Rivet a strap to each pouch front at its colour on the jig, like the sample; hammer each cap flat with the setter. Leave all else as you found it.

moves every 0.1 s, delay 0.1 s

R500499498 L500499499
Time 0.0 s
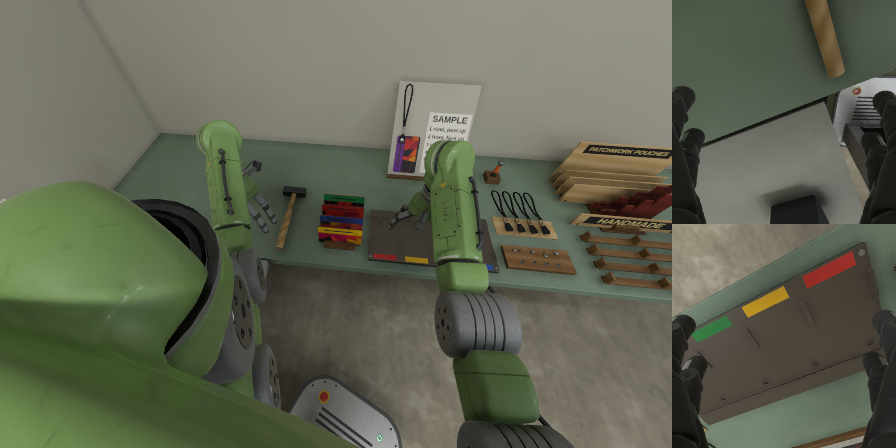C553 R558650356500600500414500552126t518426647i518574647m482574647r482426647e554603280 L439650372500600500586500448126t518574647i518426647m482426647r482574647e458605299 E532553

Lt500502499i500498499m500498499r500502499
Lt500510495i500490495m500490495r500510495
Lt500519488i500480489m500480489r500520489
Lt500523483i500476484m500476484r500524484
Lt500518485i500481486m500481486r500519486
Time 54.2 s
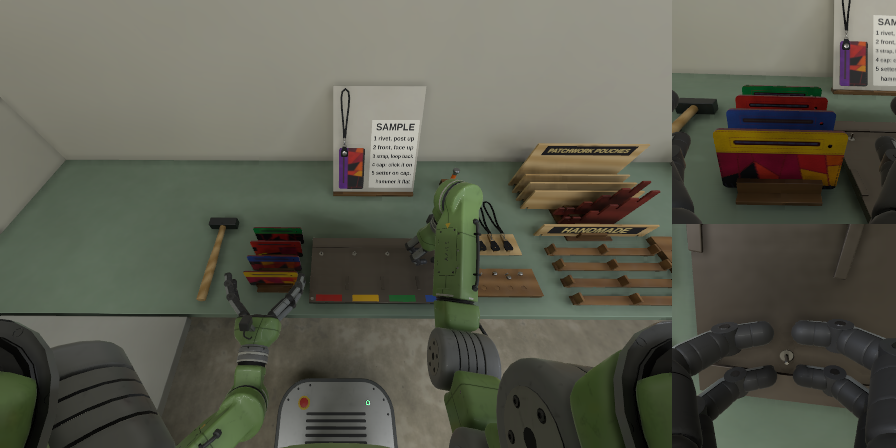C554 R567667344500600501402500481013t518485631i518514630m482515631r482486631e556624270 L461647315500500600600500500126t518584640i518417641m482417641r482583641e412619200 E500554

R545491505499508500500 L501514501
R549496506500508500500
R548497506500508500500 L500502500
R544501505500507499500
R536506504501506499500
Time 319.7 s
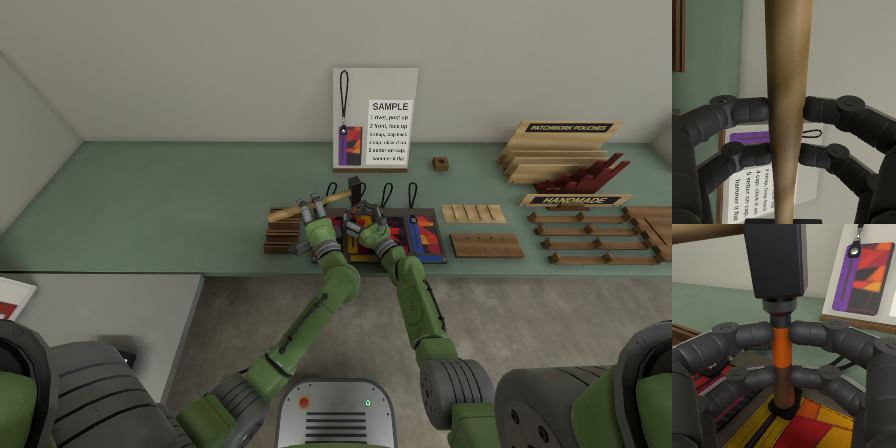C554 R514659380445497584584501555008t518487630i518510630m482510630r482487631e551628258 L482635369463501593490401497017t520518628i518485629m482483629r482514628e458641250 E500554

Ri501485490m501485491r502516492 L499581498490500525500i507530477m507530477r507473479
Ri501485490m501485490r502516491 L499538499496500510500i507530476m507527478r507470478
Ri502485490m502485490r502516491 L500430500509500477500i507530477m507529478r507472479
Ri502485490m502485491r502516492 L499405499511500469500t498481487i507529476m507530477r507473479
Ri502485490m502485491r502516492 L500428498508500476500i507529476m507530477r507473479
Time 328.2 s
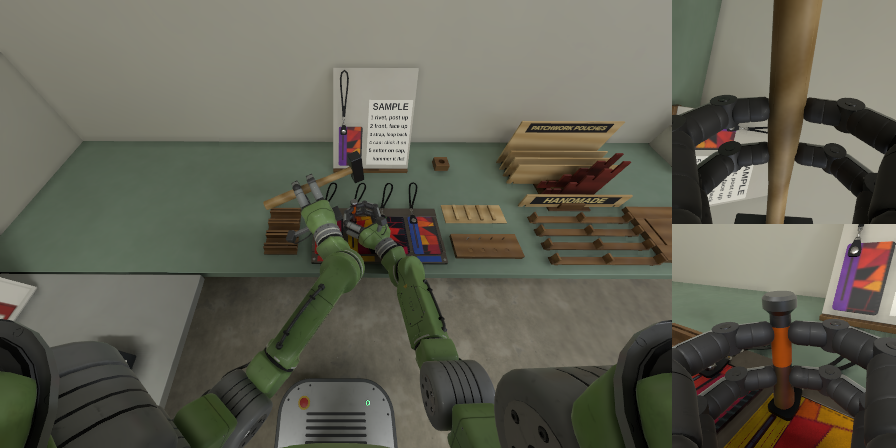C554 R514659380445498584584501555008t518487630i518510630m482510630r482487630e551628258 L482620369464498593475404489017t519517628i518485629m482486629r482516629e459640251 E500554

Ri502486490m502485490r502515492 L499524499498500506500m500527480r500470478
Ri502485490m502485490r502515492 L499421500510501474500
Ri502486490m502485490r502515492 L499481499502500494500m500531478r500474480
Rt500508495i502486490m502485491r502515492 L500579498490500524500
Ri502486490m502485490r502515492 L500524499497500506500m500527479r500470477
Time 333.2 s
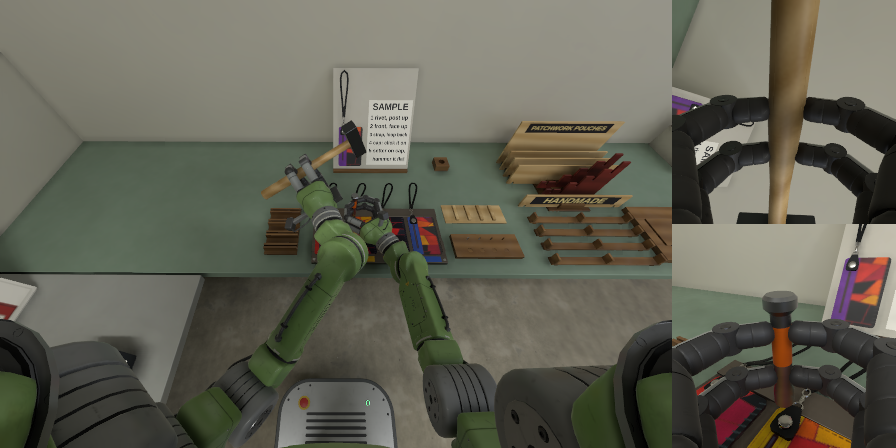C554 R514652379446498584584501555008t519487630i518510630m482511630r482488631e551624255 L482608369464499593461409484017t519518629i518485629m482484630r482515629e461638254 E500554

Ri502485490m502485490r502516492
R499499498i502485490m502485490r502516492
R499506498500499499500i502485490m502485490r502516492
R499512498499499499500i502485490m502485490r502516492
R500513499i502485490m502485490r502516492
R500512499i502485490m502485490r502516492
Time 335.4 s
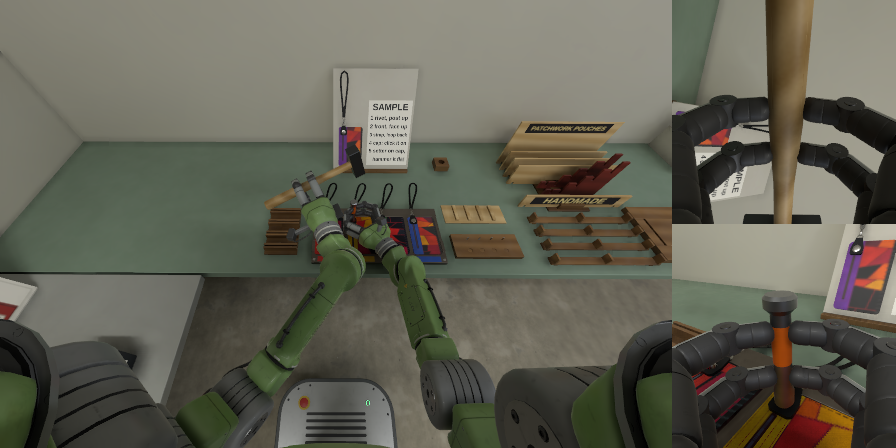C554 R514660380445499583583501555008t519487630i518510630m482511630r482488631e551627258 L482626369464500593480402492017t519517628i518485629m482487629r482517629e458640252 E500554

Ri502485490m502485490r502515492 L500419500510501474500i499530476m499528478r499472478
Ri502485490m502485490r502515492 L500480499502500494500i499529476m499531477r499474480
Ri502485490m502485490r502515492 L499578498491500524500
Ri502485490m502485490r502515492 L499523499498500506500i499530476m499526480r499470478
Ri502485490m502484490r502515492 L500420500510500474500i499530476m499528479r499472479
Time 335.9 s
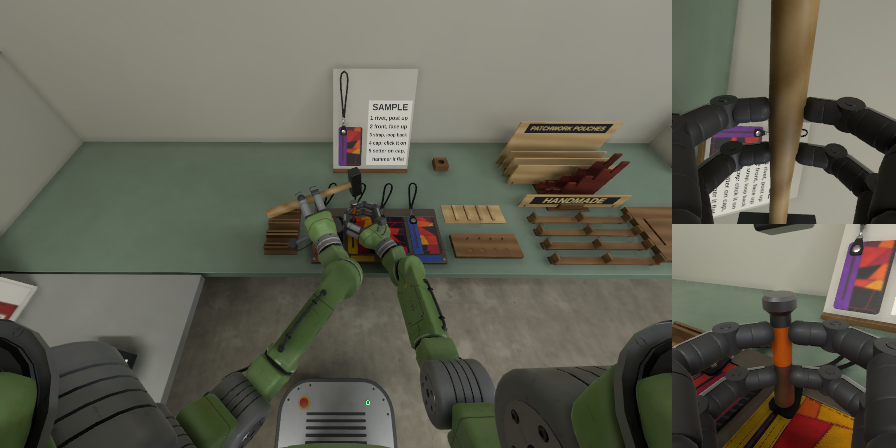C554 R514659380445498583583501555008t519487630i518510630m482511630r482488631e551627259 L482640369464501593493400499017t519518628i518485629m482485629r482516629e457641251 E500554

Ri502485490m502485490r502515492 L500481499502500494500m499531478r499474480
Ri502485490m502485490r502515492 L500579498490500524500
Ri502485490m502485489r502515492 L499524499497500506500t499482489i499530476m499526480r499470478
Ri502485490m502484490r502515492 L500420500510500474500i499530476m499529478r499472478
Ri502485490m502485490r502515492 L499482498502500494500t499481488i499529476m499531477r499474479
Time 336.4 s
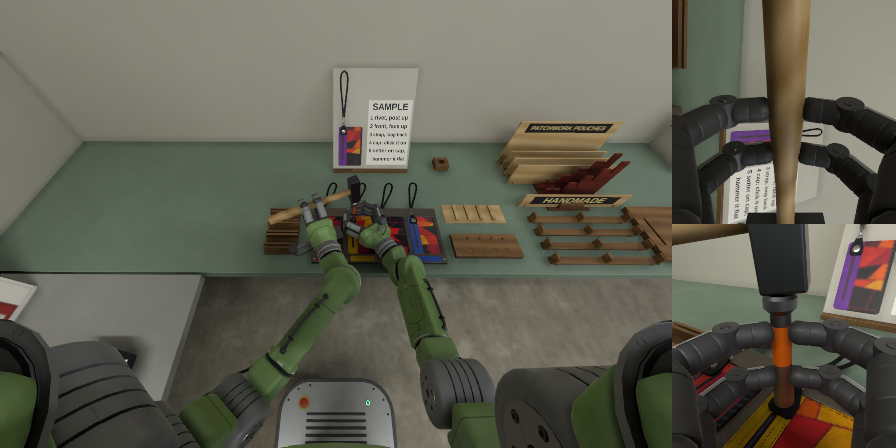C554 R514659380445499583583501555008t519487630i518510630m482511630r482488631e551627258 L482636369464501593489401497017t519518629i518485629m482483630r482514629e458641250 E500554

Ri502485490m502485490r502515492 L499579497491500524500
Ri502485490m502485490r502515492 L499524499498500506500m499526479r499470477
Ri502485490m502484490r502515492 L500420501510501474500i499530476m499529479r499472479
Ri502485490m502485490r502515492 L500482499501500494500i499530476m499531478r499474480
Ri502485490m502485490r502515492 L500579497490500524500
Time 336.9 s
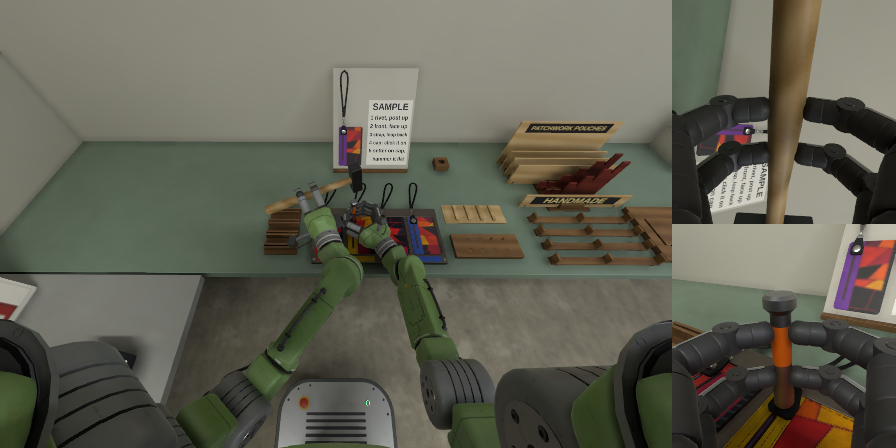C554 R514659380445499583583501555008t519487630i518510630m482511630r482487631e551627258 L482624369464500593476403491017t519517629i518485629m482484629r482515629e459640251 E500554

Ri502485490m502485489r502515491 L499524498498500506500i499530476m499527480r499470478
Ri502485490m502484490r502515492 L500420500510500475500i499530476m499529478r499472478
Ri502485490m502485490r502515492 L500481499502500494500i499530476m499531477r499474479
Ri502485490m502485490r502515492 L499579498490500524500
Ri502485490m502485489r502516491 L499524499497500506500m499526479r499470477
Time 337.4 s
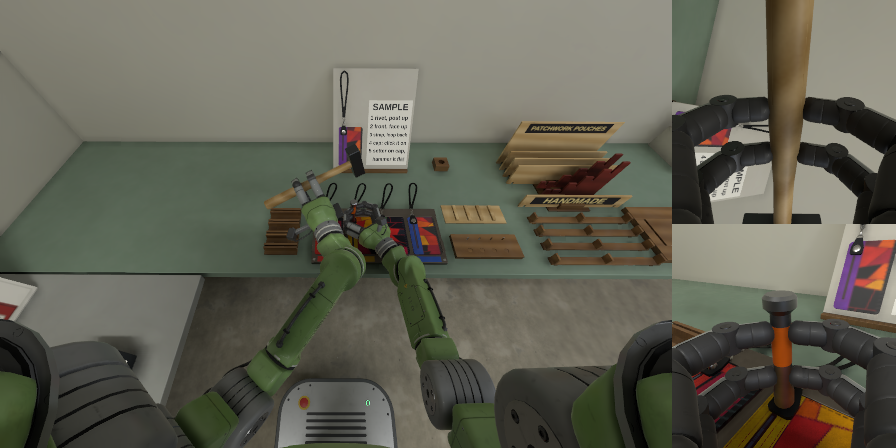C554 R514660380445499583583501555008t519487630i518510630m482511630r482488631e551627258 L483626370464500593479402492017t519517629i518485629m482487629r482517630e459640252 E500554

Ri502485490m502485490r502516492 L500421500510501474500i499530476m499529479r499472479
Ri502485490m502485490r502515492 L500481498502500493500i499530476m499531478r499474480
Ri502485490m502485490r502515492 L499579497491500524500
Ri502485490m502485489r502516491 L499524499498500506500i499530475m499527479r499470477
Ri502485490m502485490r502516492 L500421500510500475500i499530476m499529478r499472478
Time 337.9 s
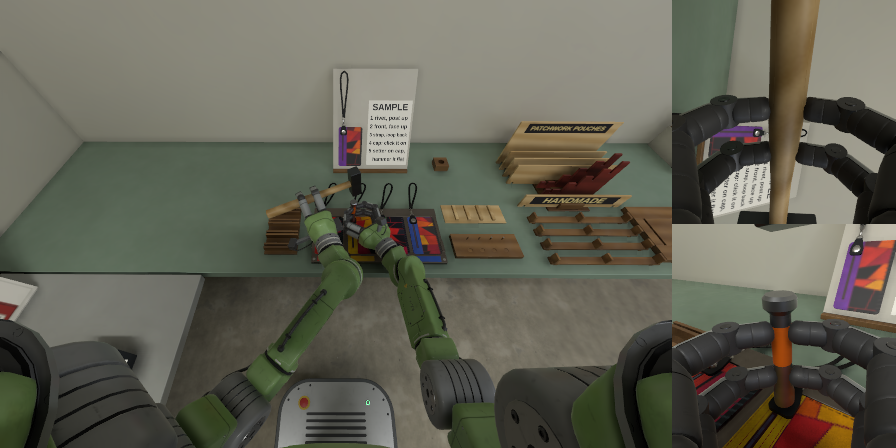C554 R514659380445498583583501555008t519487630i518510630m482511630r482488631e551627259 L482640369464501593493400498017t519518629i518485629m482485630r482516630e457641251 E500554

Ri502485490m502485490r502515492 L500481499501500494500i499529475m499531477r499474479
Ri502485490m502485490r502515492 L499579497490500524500
Ri502485490m502485490r502516492 L499524498498500506500i499530475m499526479r499470477
Ri502485490m502485490r502516492 L500421500510501474500i499530476m499528479r499472479
Ri502485490m502485490r502515492 L500481499502500494500i499530476m499531478r499474480
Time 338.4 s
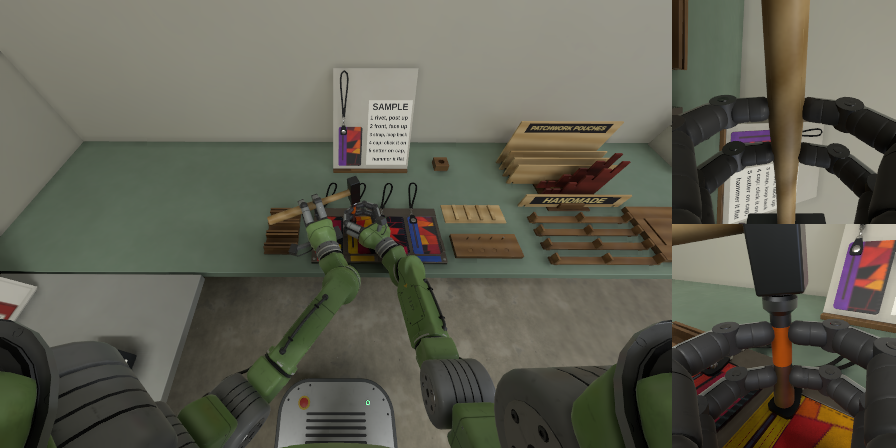C554 R514659380445499583583501555008t519487630i518510630m482511630r482487631e551627258 L482636369464500593490401496017t519518629i518485629m482483630r482514629e458641250 E500554

Ri502485490m502485490r502515492 L499579498490500524500
Ri502485490m502485489r502516491 L499524499497500506500i499530476m499527480r499470478
Ri502485490m502485490r502516492 L500421500510500474500i499530475m499529478r499472478
Ri502485490m502485490r502515492 L500481499502500494500i499530475m499531477r499474479
Ri502485490m502485490r502515492 L499580497490500524500
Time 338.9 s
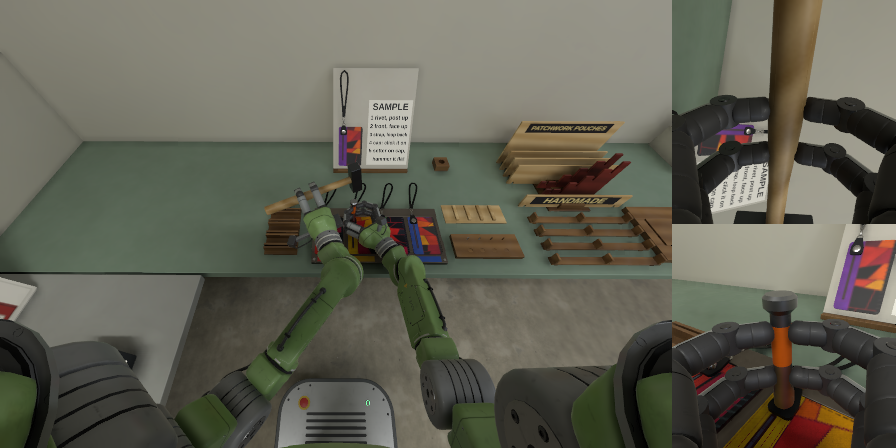C554 R514659380445499583583501555008t519487630i518510630m482511630r482487631e551627258 L482624369464500593476403491017t519518629i518485629m482484630r482515630e459640251 E500554

Ri502485490m502485490r502516492 L499525498497500506500i499530475m499526479r499470477
Ri502485490m502485490r502516492 L500420500510500475500i499530476m499529479r499472479
Ri502485490m502485490r502515492 L500481499502500494500i499530476m499531478r499474480
Ri502485490m502485490r502515492 L499582498490500524500
Ri502485490m502485489r502516491 L499539499496500510500i499530475m499526479r499470477
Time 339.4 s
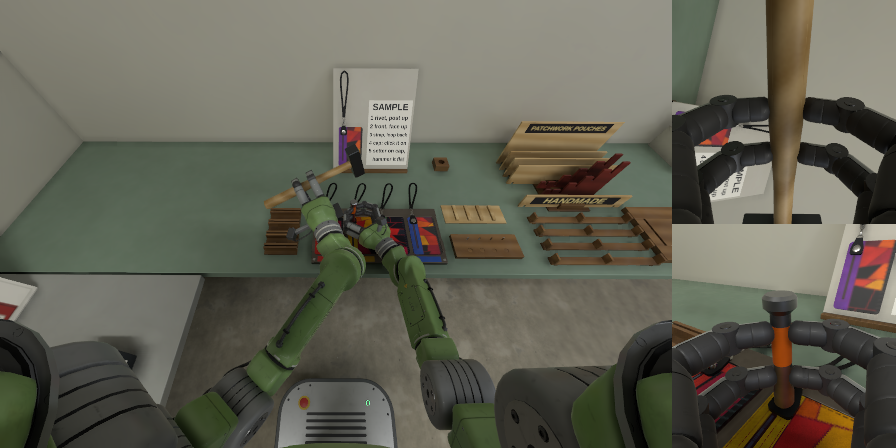C554 R514660380445499583583501555008t519487630i518510630m482511630r482488631e551627258 L482626370464501593479402493017t519517629i518485629m482487629r482517630e459640252 E500554

Ri502485490m502485490r502516492 L500430500509501478500i499530475m499528478r499472478
Ri502485490m502485490r502515492 L499405498511501470500
Ri502485490m502485490r502515492 L499428497509500476500
Ri502485490m502485490r502515492 L500464499505500487500
Ri502485490m502485490r502515492 L500488500
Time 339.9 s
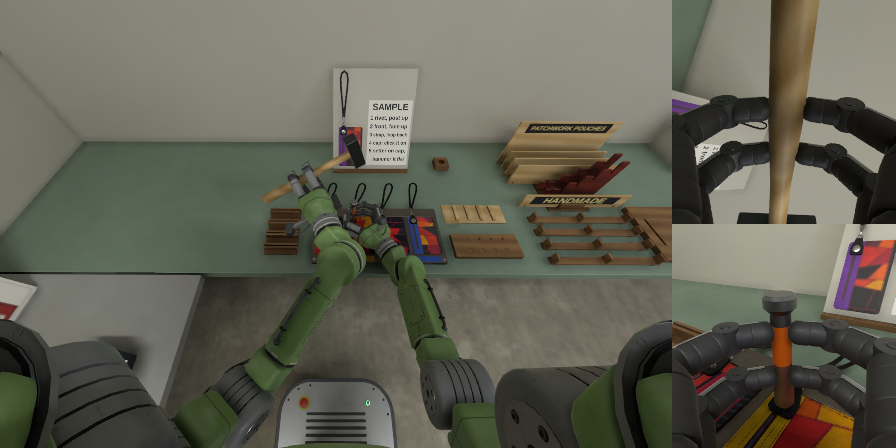C554 R514659380445499583583501555008t519487630i518510630m482511630r482488631e551627258 L482611369465501594462408486017t519518629i518485629m482485630r482515629e460638254 E500554

Ri502485490m502485490r502515492
Ri502485490m502485490r502515492
Ri502485490m502485490r502515492 L500500499500499500500
Ri502485490m502485490r502515492 L500509499499499503500i499530475m499529478r499473479
Ri502485490m502485490r502515492 L501530500497499509500
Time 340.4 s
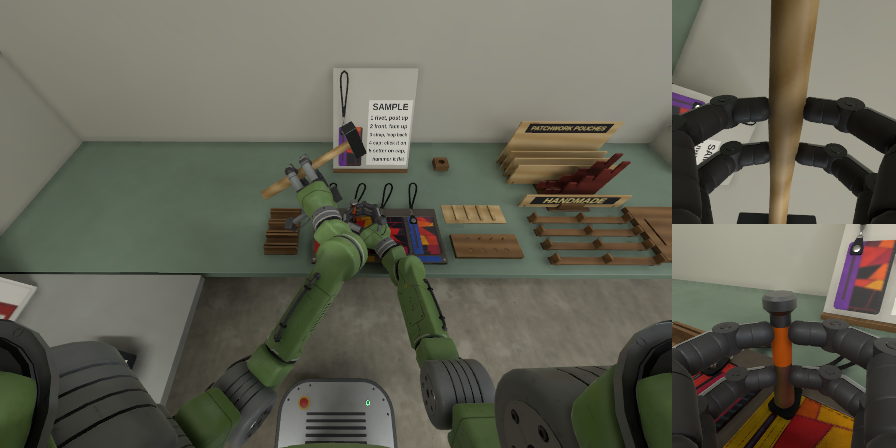C554 R514659380445499583583501555008t519487630i518510630m482511630r482488631e551627258 L482608369464501593460409485017t519518629i518485629m482485630r482515629e461638255 E500554

Ri502485490m502485490r502515492 L501586501490499526500
Ri502485490m502485490r502515492 L500617500486500537500
Ri502485490m502485490r502515492 L499524498497501507500i499530476m499529479r499472479
Ri502485490m502485490r502515492 L500419499510501473500i499530476m499528480r499472479
Ri502485490m502485490r502515492 L500480499502500493500i499529476m499530478r499474480
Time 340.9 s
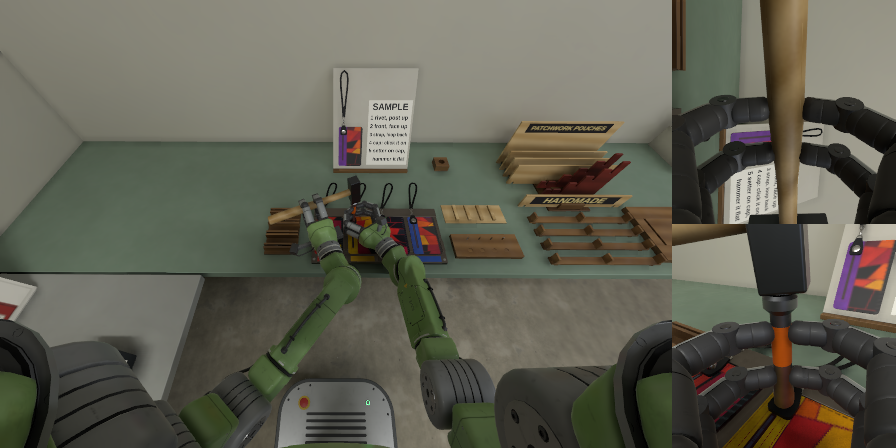C554 R514659380445499583583501555008t519487630i518510630m482511630r482487631e551627258 L482637369463500593491401496017t519518629i518485629m482484630r482514629e458641250 E500554

Ri502485490m502485490r502515492 L500578498490500524500i499530475m499530478r499473479
Ri502485490m502485490r502516492 L499523499497500506500i499530475m499526479r499470477
Ri502485490m502485490r502516492 L500420500510500474500i499530476m499528479r499472479
Ri502485490m502485490r502515492 L500481499502500494500i499530476m499531478r499474480
Ri502485490m502485490r502515492 L500579498490500524500i499530475m499530478r499473479
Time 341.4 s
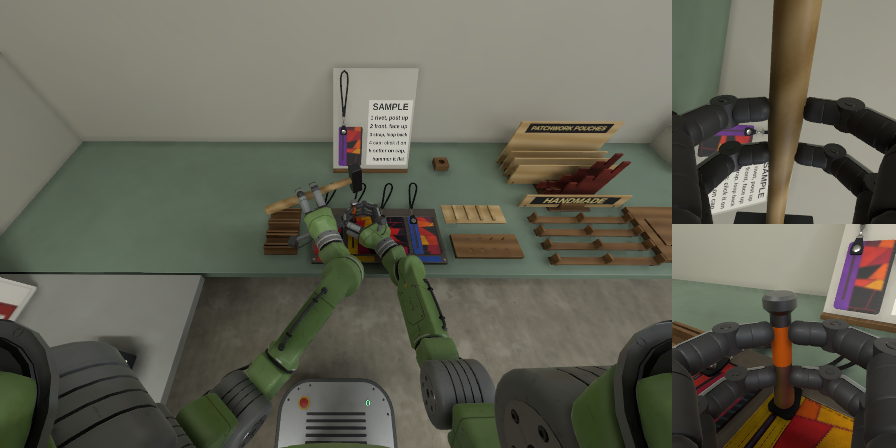C554 R514659380445499583583501555008t519487630i518510630m482511630r482487631e551627258 L483624369463500593477403491017t519518629i518485629m482484629r482515629e459640252 E500554

Ri502485490m502485490r502516492 L499523499498500506500i499530476m499526480r499470478
Ri502485490m502485490r502516492 L499421500510500474500i499530475m499528478r499472478
Ri502485490m502485490r502515492 L499482498502500494500i499530476m499531478r499474480
Ri502485490m502485490r502515492 L500579497490500524500i499530475m499530478r499473479
Ri502485490m502485490r502516492 L499524499497500506500i499530475m499526480r499470478
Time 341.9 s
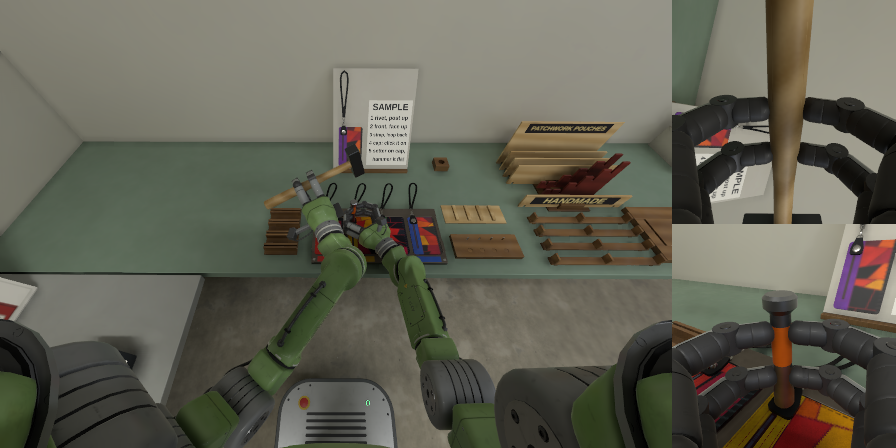C554 R514660380445499583583501555008t519487630i518510630m482511630r482488631e551627258 L483626370463500593480402492017t519517629i518485629m482487629r482517629e459640252 E500554

Ri502485490m502485490r502516492 L500420500510501475500i499530475m499528479r499472479
Ri502485490m502485490r502515492 L500482499502500494500i499530476m499531478r499474480
Ri502485490m502485490r502515492 L499579498491500524500i499530475m499530478r499473479
Ri502485490m502485490r502516492 L499524499498500506500i499530475m499526479r499470477
Ri502485490m502485490r502516492 L500421500510500474500i499530475m499528478r499472478
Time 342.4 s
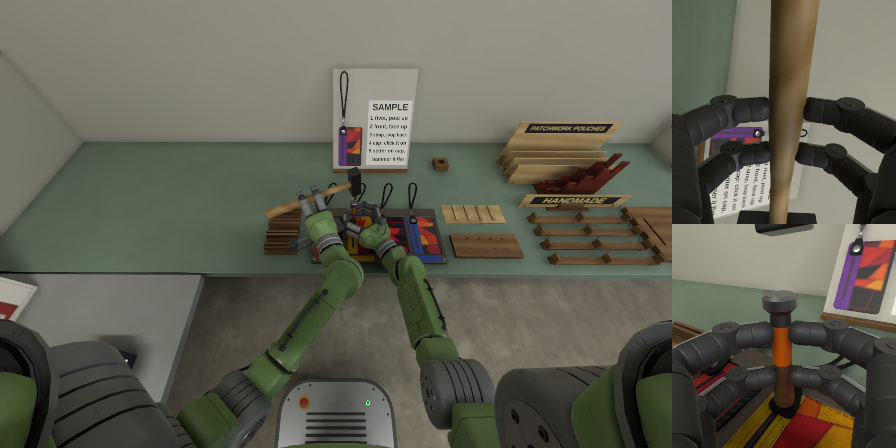C554 R514659380445499583583501555008t519487630i518510630m482511630r482488631e551627259 L482640370463500593494400498017t519517629i518485629m482485630r482516630e458641251 E500554

Ri502485490m502485490r502515492 L500482498501500494500i499530476m499531478r499474480
Ri502485490m502485490r502515492 L500579497490500524500i499530475m499530478r499473479
Ri502485490m502485490r502516492 L499524499498500506500i499530475m499526480r499470478
Ri502485490m502485490r502516492 L500420500510501474500i499530475m499528479r499472479
Ri502485490m502485490r502515492 L499481498502500494500i499530475m499531478r499474480
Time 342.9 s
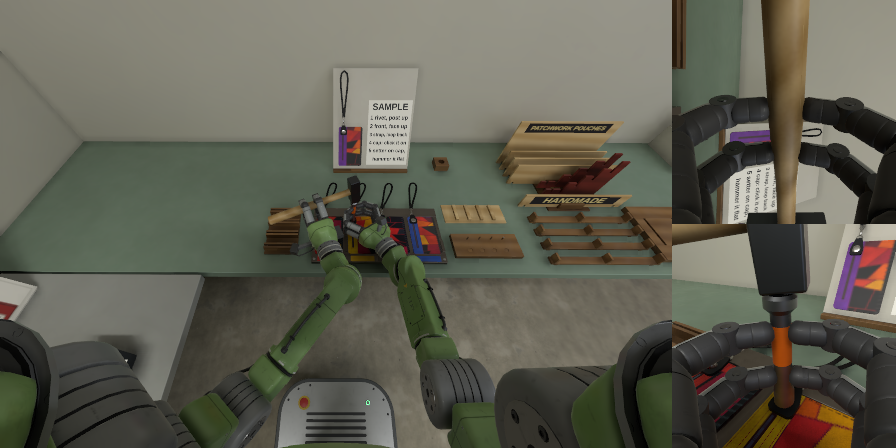C554 R514659380445499583583501555008t519487630i518510630m482511630r482487631e551627258 L483636370463500593490401496017t519518629i518485629m482483630r482514629e458641251 E500554

Ri502485490m502485490r502515492 L499580497490500525500i499530475m499530478r499473479
Ri502485490m502485490r502516492 L499524499497500506500i499530475m499526479r499470477
Ri502485490m502485490r502516492 L500420501510500474500i499530475m499528478r499472478
Ri502485490m502485490r502515492 L500481499502500494500i499530476m499531478r499474480
Ri502485490m502485490r502515492 L500579497490500524500i499530475m499530478r499473479
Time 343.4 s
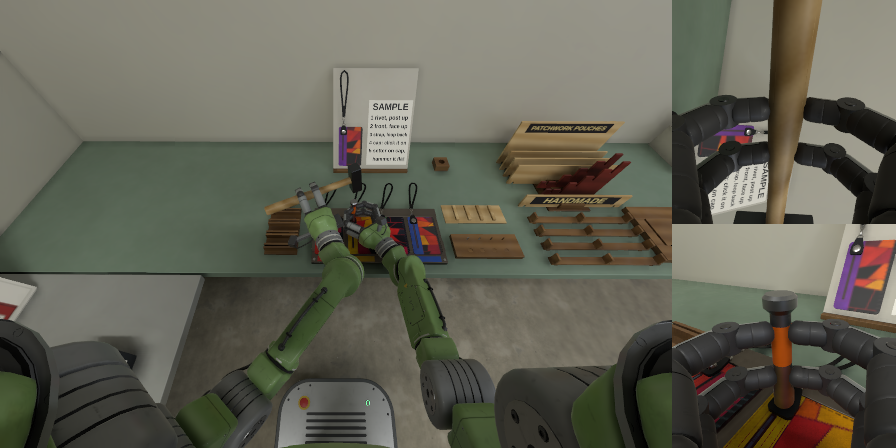C554 R514659380445499583583501555008t519487630i518510630m482511630r482487631e551627258 L483624369463500593477403491017t519518629i518485629m482484629r482515629e459640252 E500554

Ri502485490m502485490r502516492 L499524498498500506500i499530475m499526480r499470478
Ri502485490m502485490r502516492 L499420500510501474500i499530476m499528479r499472479
Ri502485490m502485490r502515492 L500482499502500494500i499530476m499531478r499474480
Ri502485490m502485490r502515492 L500579498490500524500i499530475m499530478r498473479
Ri502485490m502485490r502516492 L499524499497500506500i499530475m498526480r499470478
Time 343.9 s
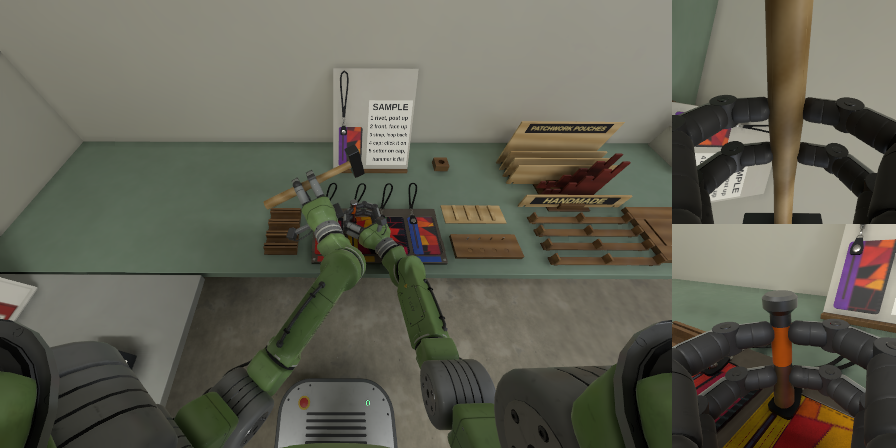C554 R514660380445499583583501555008t519487630i518510630m482511630r482488631e551627258 L483626370463500593480402492017t519517628i518484629m482487629r482517630e459640252 E500554

Ri502485490m502485490r502516492 L499421500510500475500i499530475m498528478r498472478
Ri502485490m502485490r502515492 L500482498502500494500i499530476m498531478r498474480
Ri502485490m502485490r502515492 L500579497490500524500i499530475m498530478r498473479
Ri502485490m502485490r502516492 L499524499498500506500i499530475m498527480r498470478
Ri502485490m502485490r502516492 L500421500510500474500i499530475m498528478r498472478
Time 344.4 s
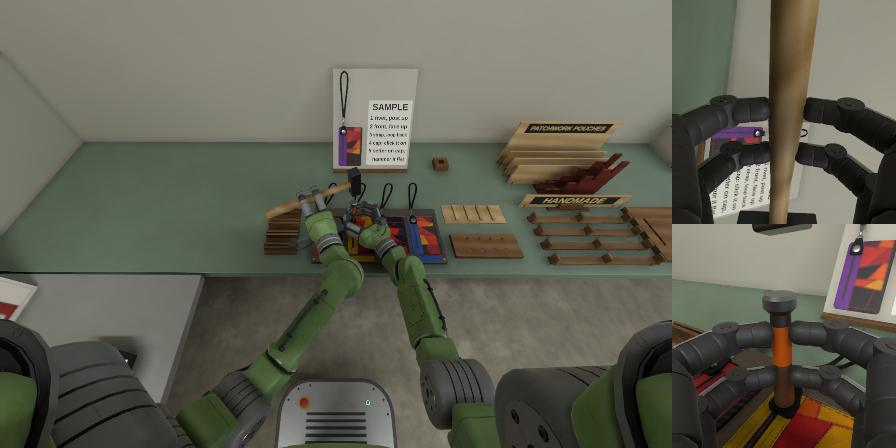C554 R514659380445499583583501555008t519487630i518510630m482511630r482488631e551627259 L482640369463501593494400499017t519517629i518485629m482485630r482516630e458641251 E500554

Ri502485490m502485490r502515492 L500482499502500494500i499530476m498531478r498474480
Ri502485490m502485490r502515492 L500579498490500524500i498530475m498530478r498473479
Ri502485490m502485490r502516492 L498525499497500506500i498530475m498526480r498470478
Ri502485490m502485490r502516492 L499421500510501475500i498530475m498528478r498472478
Ri502485490m502485490r502515492 L500482498502500494500i498530476m498531478r498474480
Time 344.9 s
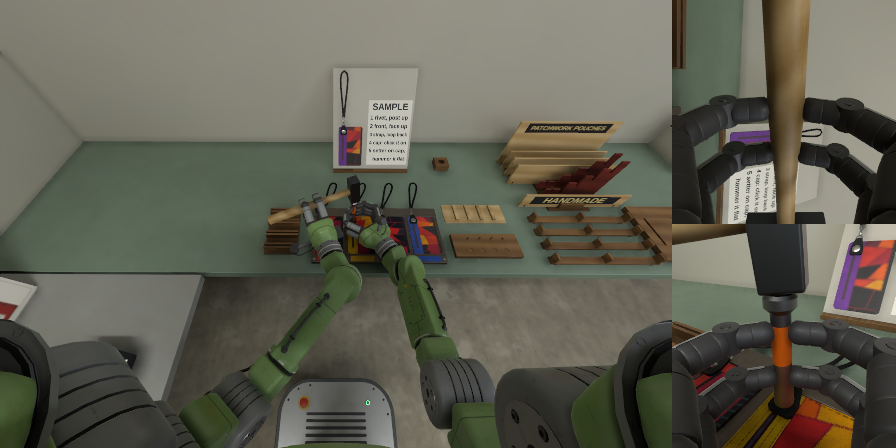C554 R514659380445499583583501555008t519487630i518510630m482511630r482487631e551627258 L482636369463500593490401496017t519518629i518485629m482483630r482514629e458641251 E500554

Ri502485490m502485490r502515492 L500582497490500525500i498530475m498530478r498473479
Ri502485490m502485490r502516492 L499539499496500511500i498530475m498527480r498470478
Ri502485490m502485490r502516492 L500430500509500477500i498530475m498528479r498472478
Ri502485490m502485490r502515492 L499405498511500469500i498530475m498529478r498473479
Ri502485490m502485490r502515492 L499427497509501476500i498530475m498530478r498473479
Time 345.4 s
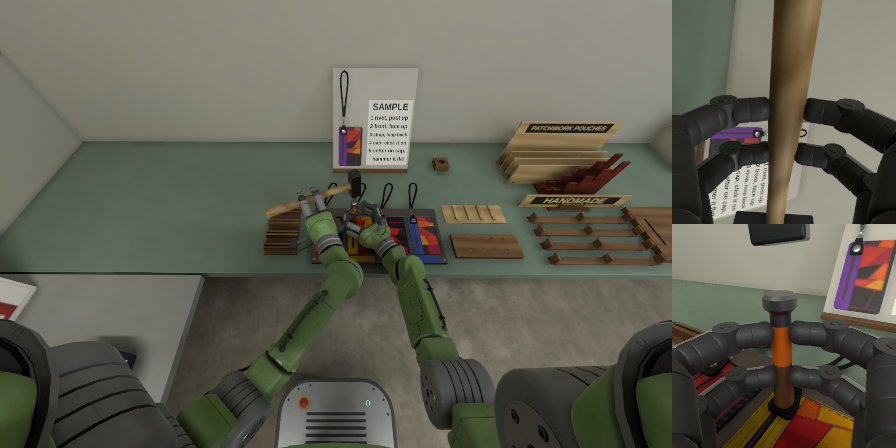C554 R514659380445499583583501555008t519487630i518510630m482511630r482487631e551627258 L483627369463500593481402492017t519518629i518485629m482484630r482515629e459640251 E500554

Ri502485490m502485490r502515492 L499464499505500488500i498530475m498529478r498473479
Ri502485490m502485490r503515492 L500486500i498530475m498529478r498473479
Ri502485490m502485490r503515492 Li498530475m498529478r498473479
Ri502485490m502485490r503515492 Li498530475m498529478r498473479
R500502498i502485490m502485490r503515492 Li498530475m498529478r498473479
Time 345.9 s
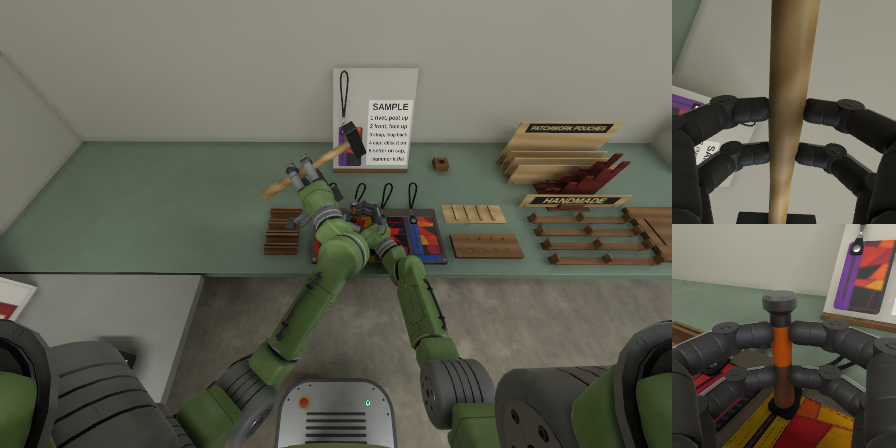C554 R514659380445499583583501555008t519487630i518510630m482511630r482487631e551627258 L482608369464500593461409485017t518518629i518485629m482485629r482515629e461637255 E500554

R500495498i502485490m502485490r503515492 Li498530475m498529478r498473479
R500487498i502485490m502485490r503515492 L499499499500500498500i498530475m498529478r498473479
R499480499i502485490m502485490r503515492 Li498530475m498529478r498473479
R499481498i502485490m502485490r503515492 Li498530475m498529478r498473479
R500488498i502485490m502485490r503515492 L500498498i498530475m498529478r498473479
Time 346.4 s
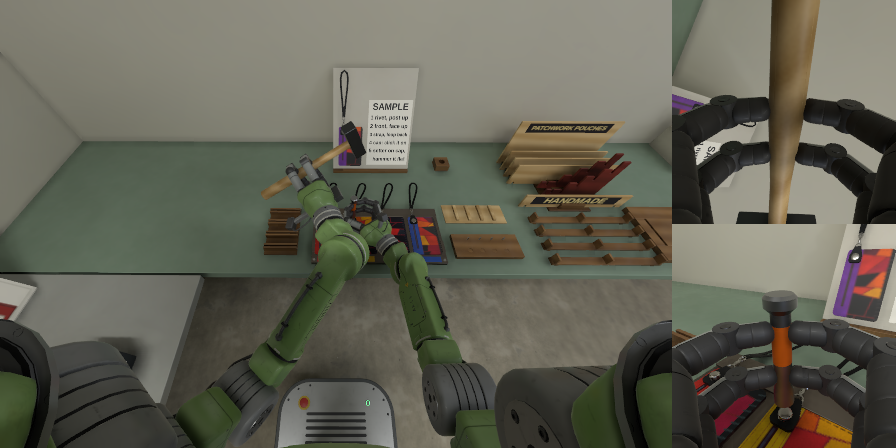C554 R514654379445499583583501555008t519487630i518510630m482511630r482487631e551625256 L482608369464501593460409485017t518518629i518485629m482485629r482515629e461637254 E500554

Ri502485490m502485490r503515492 Li498530475m498529478r498473479
Ri502485490m502485490r503515492 Li498530475m498529478r498473479
Ri502485490m502485490r503515492 Li498530475m498529478r498473479
R499499499i502485490m502485490r503515492 Li498530475m498529478r498473479
Ri502485490m502485490r503515492 Li498530475m498529478r498473479
